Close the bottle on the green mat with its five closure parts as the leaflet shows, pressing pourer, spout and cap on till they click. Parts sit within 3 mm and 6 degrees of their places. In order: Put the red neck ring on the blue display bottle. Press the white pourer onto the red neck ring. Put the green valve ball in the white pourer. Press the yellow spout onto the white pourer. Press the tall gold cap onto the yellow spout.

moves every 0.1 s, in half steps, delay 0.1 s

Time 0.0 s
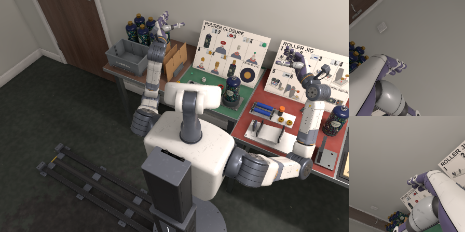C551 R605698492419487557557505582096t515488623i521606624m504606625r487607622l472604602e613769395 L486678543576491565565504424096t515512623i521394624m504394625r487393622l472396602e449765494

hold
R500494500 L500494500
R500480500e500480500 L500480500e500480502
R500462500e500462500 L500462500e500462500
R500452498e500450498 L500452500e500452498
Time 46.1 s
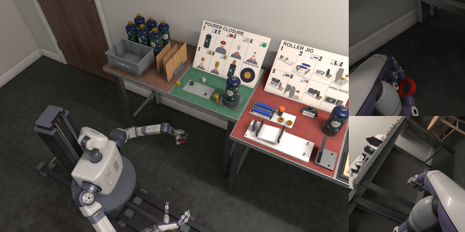C551 R479854383537487592593505463096t515488623i521606624m504606625r487607622l472604602e387925354 L486947546519593467426492433019t517477606i517430608m506455564r490459558l479459552e389940570

L519474391490514492500
L518474390490514492500
L517476388490514492500
L515474389490514492500
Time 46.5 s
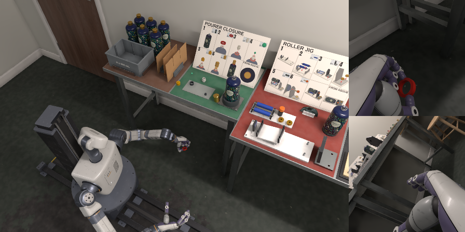C551 R479854383537487592593505463096t515488623i521606624m504606625r487607622l472604602e387925354 L490942524521589460420492441019t517477606i517430608m506455564r490459558l479459552e399942563

L514476390490514492500
L514476390490514492500
L513478388490514492500e546508445
L511480389490514492500
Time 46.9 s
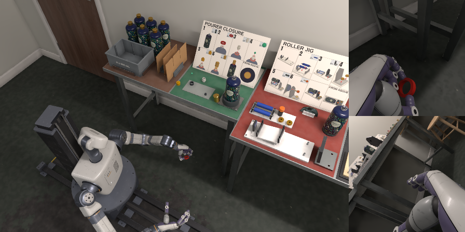C551 R479854383537487592593505463096t515488623i521606624m504606625r487607622l472604602e387925354 L493937503521586453414493449019t517477606i517430608m506455564r490459558l479459552e409945553

L510480388490514492500
L508480389490514492500
L507480387490514492500
L503482392492514491500
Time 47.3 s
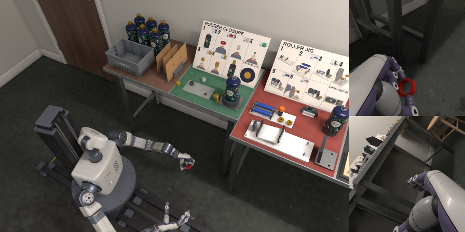C551 R479854383537487592593505463096t515488623i521606624m504606625r487607622l472604602e387925354 L496932480521581446410495458019t517477606i517430608m506455564r490459558l479459552e417946541

L501484396492512491500
L500486406493512493500t501498500i501505498r500499499e519500448
L500488417492510495500e517498456
L499490430492508495500
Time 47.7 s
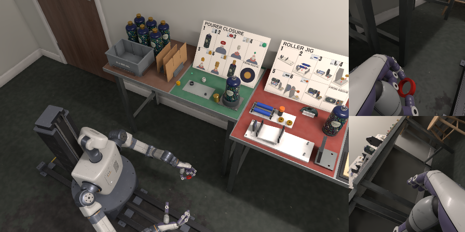C551 R479854383537487592593505463096t515488623i521606624m504606625r487607622l472604602e387925354 L496929460520577440406498466019t517477606i517430608m506455564r490459558l479459552e422947528

L497492443495506496500
L498496466498504497500
hold
hold
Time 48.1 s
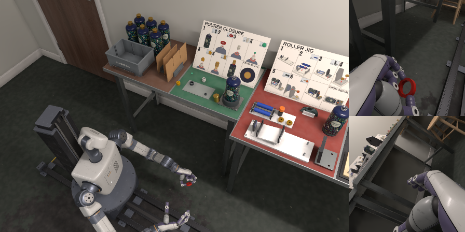C551 R479854383537487592593505463096t515488623i521606624m504606625r487607622l472604602e387925354 L496927448519575437405499470020t518477607i517430607m506455564r490458557l479459552e424946522

hold
L500498500
R500494500 L500494500
R500486500e500488500 L500488500e501486502
R500478500e500478500 L500480500e499478503
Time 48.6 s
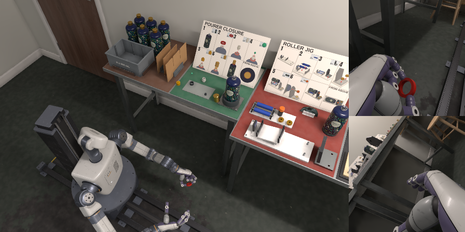C551 R479854383537487592593505463096t515488623i521606624m504606625r487607622l472604602e387925354 L496927448520575436405500470020t518477607i517430607m506455564r490458557l479459552e425946522

R500472500e498470501 L500472500e497468502
R500468500e498466501 L500466500e498466501
R500460500e500460500 L500460500e498460501
R500454500e502454499 L500452500e502456499
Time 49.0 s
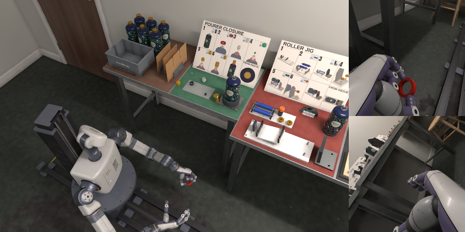C551 R479849383537487592593505463096t515488623i521606624m504606625r487607622l472604602e387919354 L496922448520575436405500470020t518477607i517430607m506455564r490458557l479459552e424941522

R500446500e503448498 L500446500e503452498
R500442500e505446497 L500442500e505450497
R500446500e503448498 L500446500e503452498
R500452500e500454500 L500452500e500454500
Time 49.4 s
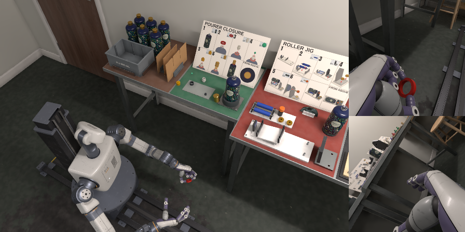C551 R479838383537487592593505463096t515488623i521606624m504606625r487607622l472604602e388910353 L496912448520575436405500470020t518477607i517430607m506455564r490458557l479459552e425932521

R500458500e498456501 L500456500e498454501
R500454500e500454500 L500454500e500454500
R500454500e500454500 L500456500e498454501
R500454500e500454500 L500454500e498454501
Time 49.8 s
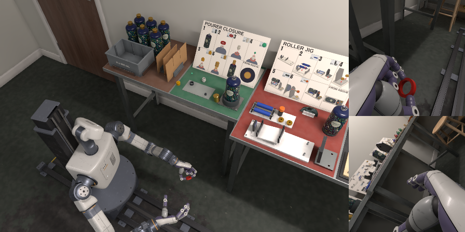C551 R479829383537487592593505463096t515488623i521606624m504606625r487607622l472604602e388901353 L496902448520575436405500470020t518477607i517430607m506455564r490458557l479459552e425922521

R500454500e500454500 L500454500e498454501
R500454500e500454500 L500454500e500454500
R500452500e500454500 L500454500e500454500
R500454500e500454500 L500454500e498454501
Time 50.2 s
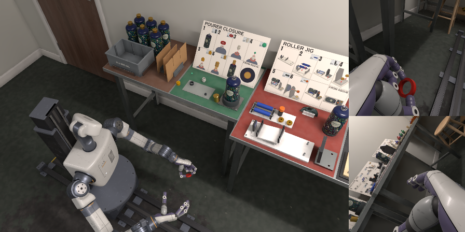C551 R479820383537487592593505463096t515488623i521606624m504606625r487607622l472604602e388892353 L496893448520575436405500470020t518477607i517430607m506455564r490458557l479459552e425913521

R500452500e500452500 L500452500e500452500
R500454500e500454500 L500454500e500454500
R500456500e500456500 L500456500t499497499e500454500
R500456500e500456500 L500456500e498456501
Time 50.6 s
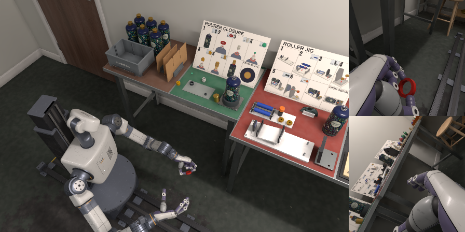C551 R479811383537487592593505463096t515488623i521606624m504606625r487607622l472604602e388882353 L496884448520575436405500470020t518477607i517430607m506455564r490458557l479459552e425904521

R500452500e500452500 L500452500e500454500
R500452500e500452500 L500452500e500452500
R500454500e498454501 L500454500e498454501
R500454500e500454500 L500454500e500452500
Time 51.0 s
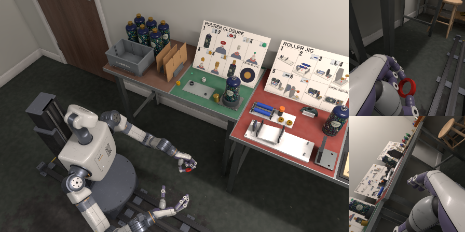C551 R479802383537487592593505463096t515488623i521606624m504606625r487607622l472604602e388873353 L496875448520575436405500470020t517477607i517430607m506455564r490458557l479459552e425895521

R498454501e500454500 L500454500e500454500
R500454500e500454500 L500454500e500454500
R500454500e500454500 L500454500e500454500
R500454500e500454500 L500454500e498454501
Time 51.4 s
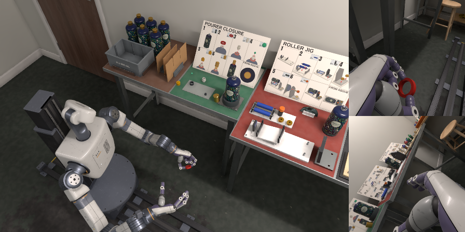C551 R479793383537487592593505463096t515488623i521606624m504606625r487607622l472604602e388864353 L496866448520575436405500470020t517477607i517430607m506455564r490458557l479459552e425886521

R500454500e500454500 L500454500e500454500
R500454500e500454500 L500452500e500454500
R500452500e500452500 L500452500e500454500
R500452500e500452500 L500452500e500452500
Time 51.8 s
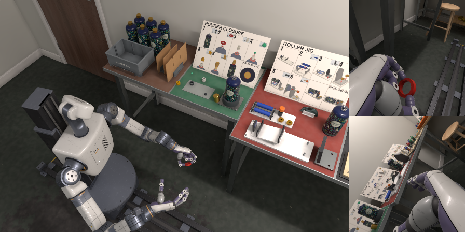C551 R479784383537487592593505463096t515488623i521606624m504606625r487607622l472604602e388855353 L496857448520575436405500470020t517477607i517430607m506455564r490458557l479459552e425877521

R500450500e500452500 L500452500e500452500
R500454500e500454500 L500454500e498454501
R500454500e500454500 L500454500e500454500
R500456500e500454500 L500454500e500454500
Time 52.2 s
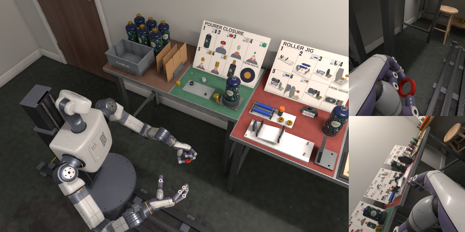C551 R479774383537487592593505463096t515488623i521606624m504606625r487607622l472604602e388846353 L496847448520575436405500470020t517477607i517430607m506455564r490458557l479459552e425868521

R500454500e500454500 L500454500e500454500
R500454500e500454500 L500454500e500454500
R500454500e500454500 L500454500e500454500
R500456500e500456500 L500456500e498454501
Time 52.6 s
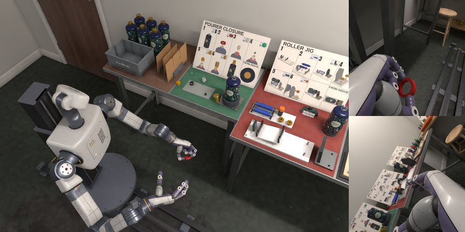C551 R479765383537487592593505463096t515488623i521606624m504606625r487607622l472604602e388837353 L496838448520575436405500470020t517477607i517430607m506455564r490458557l479459552e425859521

R500458500e498456501 L500458500e497456502
R500464500e495460503 L500464500e493456504
R500472500e495468503 L500472500e493464504
R500480500e497478502 L500480500e497476502
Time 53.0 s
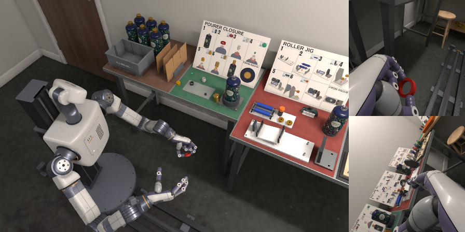C551 R479757383537487592593505463096t515488623i521606624m504606625r487607622l472604602e387828354 L496830448520575436405500470020t517477607i517430607m506455564r490458557l479459552e425850521

R500486500e500486500 L500488500e500488500
hold
L500496500
hold
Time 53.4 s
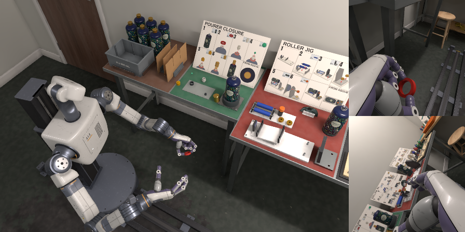C551 R479754383537487592593505463096t515488623i521606624m504606625r487607622l472604602e387825354 L496828448520575436405500470020t517477607i517430607m506455564r490458557l479459552e424847522

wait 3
R500496500 L500496500
R500490500e500490500 L500490500e500490500
R500482500e500482500 L500482500e500482500
R500476500e498474501 L500474500e498472501
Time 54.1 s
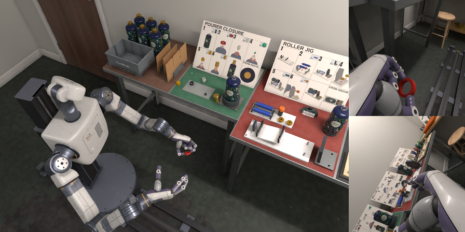C551 R479754383537487592593505463096t515488623i521606624m504606625r487607622l472604602e387825354 L496827448520575436405500470020t517477607i517430607m506455564r490458557l479459552e424846522

R500470500e498470501 L500470500e498468501
R500462500e500462500 L500462500e498462501
R500454500e502456499 L500456500e500456500
R500448500e502450499 L500448500e503452498
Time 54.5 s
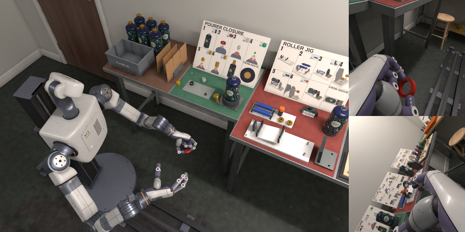C551 R479748383537487592593505463096t515488623i521606624m504606625r487607622l472604602e387819354 L496821448520575436405500470020t517477607i517430607m506455564r490458557l479459552e424840522

R500442500e503446498 L500442500e505450497
R500444500e503446498 L500444500e505450497
R500446500e502448499 L500446500e503450498
R500454500e500452500 L500452500e500452500
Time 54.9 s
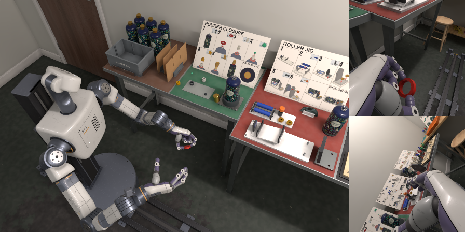C551 R479737383537487592593505463096t515488623i521606624m504606625r487607622l472604602e388808353 L496810448520575436405500470020t517477607i517430607m506455564r490458557l479459552e425830521

R500452500e500452500 L500452500e500452500
R500452500e500452500 L500452500e500452500
R500450500e500452500 L500452500e501452502
R500452500e500452500 L500452500e500452500
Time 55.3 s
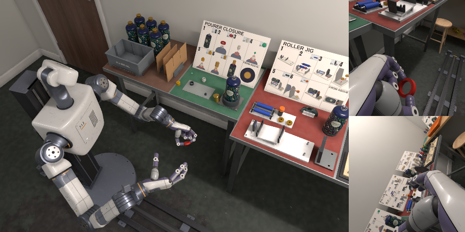C551 R479727383537487592593505463096t515488623i521606624m504606625r487607622l472604602e388799353 L496801448520575436405500470020t517477607i517430607m506455564r490458557l479459552e425821521

R500454500e498454501 L500454500e498454501
R500452500e500452500 L500452500e500452500
R498454501e498454501 L500456500e498454501
R500452500e500452500 L500452500e500452500
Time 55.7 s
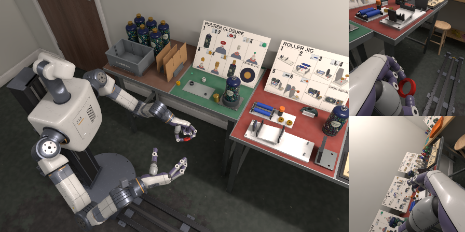C551 R479718383537487592593505463096t515488623i521606624m504606625r487607622l472604602e388790353 L496791448520575436405500470020t517477607i517430607m506455564r490458557l479459552e425811521

R500452500e500452500 L500450500e500452500
R500452500e500452500 L500450500e500452500
R500454500e500454500 L500456500e498454501
R500452500e500452500 L500454500e500454500
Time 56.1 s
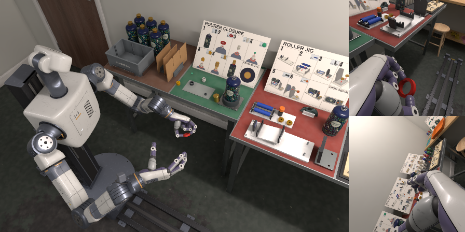C551 R479709383537487592593505463096t515488623i521606624m504606625r487607622l472604602e388780353 L496782448520575436405500470020t517477607i517430607m506455564r490458557l479459552e425802521

R500452500e500452500 L500452500e500452500
R500450500e500452500 L500450500e502452499
R500452500e500452500 L500452500e500452500
R500454500e500454500 L500454500e498454501
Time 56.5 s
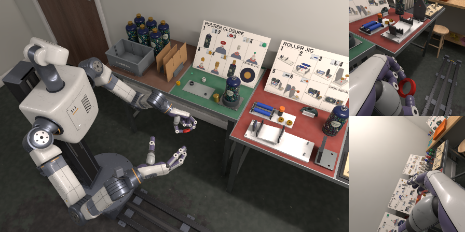C551 R479699383537487592593505463096t515488623i521606624m504606625r487607622l472604602e388771353 L496773448520575436405500470020t517477607i517430607m506455564r490458557l479459552e425793521

R500454500e500454500 L500454500e500454500
R500454500e500454500 L500454500e500454500
R500454500e500454500 L500452500e500454500
R500456500e498454501 L500454500e498454501
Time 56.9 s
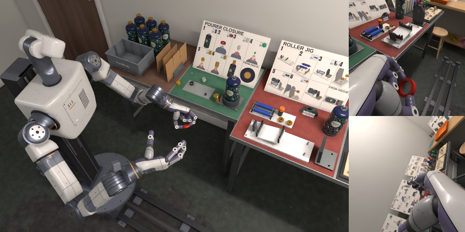C551 R479690383537487592593505463096t515488623i521606624m504606625r487607622l472604602e388762353 L496763448520575436405500470020t517477607i517430607m506455564r490458557l479459552e425784521

R500454500e500454500 L500454500e498452501
R500454500e500454500 L500454500e498454501
R500452500e500452500 L500454500e501454502
R500452500e502452499 L500452500e502452499
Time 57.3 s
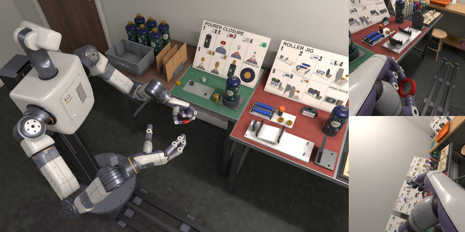C551 R479681383537487592593505463096t515488623i521606624m504606625r487607622l472604602e388753354 L496754448520575436405500470020t517477607i517430607m506455564r490458557l479459552e425775521

R500454500e500454500 L500454500e500454500
R500454500e500454500 L500452500e500454500
R500454500e500454500 L500454500e500454500
R500452500e500454500 L500454500e500454500
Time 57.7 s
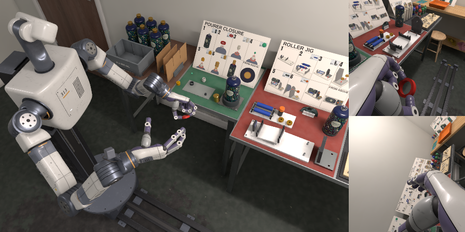C551 R479672383537487592593505463096t515488623i521606624m504606625r487607622l472604602e388744353 L496745448520575436405500470020t517477607i517430607m506455564r490458557l479459552e425765521

R500454500e500454500 L500456500e500454500
R500454500e500454500 L500454500e500454500
R500456500e498456501 L500456500e498454501
R500460500e497458502 L500458500e497456502
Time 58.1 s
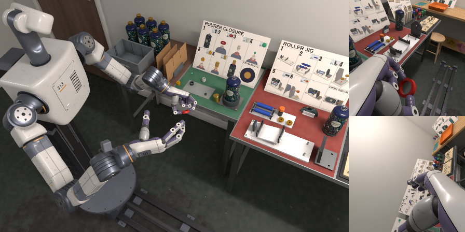C551 R479663383537487592593505463096t515488623i521606624m504606625r487607622l472604602e388735353 L496736448520575436405500470020t517477607i517430607m506455564r490458557l479459552e425756521

R500464500e495460503 L500464500e493458504
R500472500e495468503 L500472500e495464503
R500480500e498478501 L500480500e497476502
R500486500e500486500 L500486500e500486500
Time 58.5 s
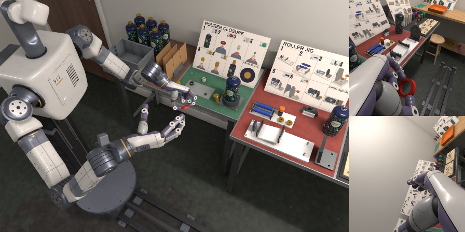C551 R479656383537487592593505463096t515488623i521606624m504606625r487607622l472604602e387727354 L496729448520575436405500470020t517477607i517430607m506455564r490458557l479459552e424748522

hold
hold
hold
hold
hold
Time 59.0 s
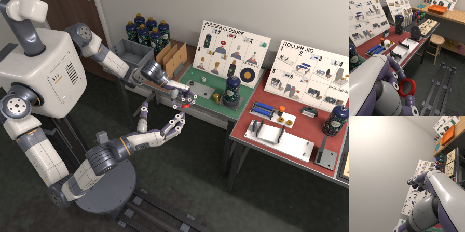C551 R479654383537487592593505463096t515488623i521606624m504606625r487607622l472604602e387725354 L496727448520575436405500470020t517477607i517430607m506455564r490458557l479459552e424746522

B503499504
B508498510
B515497517
B522495524
